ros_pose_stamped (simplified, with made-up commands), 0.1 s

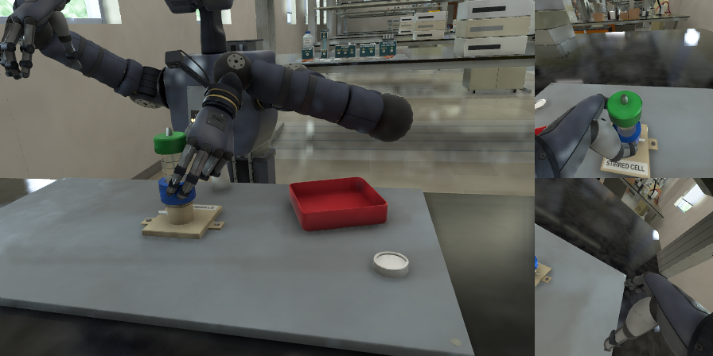R 519 -71 261, 0 0 -100, 100 0 0, 96, tips 15 -12 123, 21 106 124, 4 106 125, -13 107 122, -28 104 102. L 558 205 77, 30 -44 -85, -83 -56 0, 49, tips 16 -15 125, 24 -79 125, 6 -79 125, -10 -42 57, -22 -41 52. Camera 1058 588 301, -86 -38 -35, -39 92 -6
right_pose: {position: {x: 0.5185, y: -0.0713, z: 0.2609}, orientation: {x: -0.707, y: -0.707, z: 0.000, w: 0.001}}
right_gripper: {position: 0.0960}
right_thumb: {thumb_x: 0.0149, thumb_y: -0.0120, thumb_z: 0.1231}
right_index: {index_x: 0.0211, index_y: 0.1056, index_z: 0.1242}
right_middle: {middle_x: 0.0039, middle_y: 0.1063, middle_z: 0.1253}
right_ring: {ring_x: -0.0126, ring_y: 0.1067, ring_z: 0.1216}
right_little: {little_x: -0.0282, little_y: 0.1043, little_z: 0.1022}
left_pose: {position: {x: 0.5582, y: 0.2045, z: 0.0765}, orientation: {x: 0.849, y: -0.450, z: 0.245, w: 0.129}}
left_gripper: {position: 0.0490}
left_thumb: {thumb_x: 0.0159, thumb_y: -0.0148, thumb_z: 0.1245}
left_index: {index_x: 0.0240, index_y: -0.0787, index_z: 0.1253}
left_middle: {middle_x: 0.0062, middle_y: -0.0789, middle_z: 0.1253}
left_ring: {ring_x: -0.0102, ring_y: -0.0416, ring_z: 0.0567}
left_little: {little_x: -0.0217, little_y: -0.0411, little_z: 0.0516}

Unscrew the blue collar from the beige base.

right_pose: {position: {x: 0.5180, y: -0.0712, z: 0.2611}, orientation: {x: -0.707, y: -0.707, z: 0.000, w: 0.001}}
left_pose: {position: {x: 0.5573, y: 0.2042, z: 0.0763}, orientation: {x: 0.882, y: -0.382, z: 0.251, w: 0.110}}
left_gripper: {position: 0.0495}
left_thumb: {thumb_x: 0.0159, thumb_y: -0.0136, thumb_z: 0.1240}
left_index: {index_x: 0.0240, index_y: -0.0801, index_z: 0.1253}
left_middle: {middle_x: 0.0063, middle_y: -0.0803, middle_z: 0.1252}
left_ring: {ring_x: -0.0091, ring_y: -0.0414, ring_z: 0.0577}
left_little: {little_x: -0.0211, little_y: -0.0406, little_z: 0.0520}
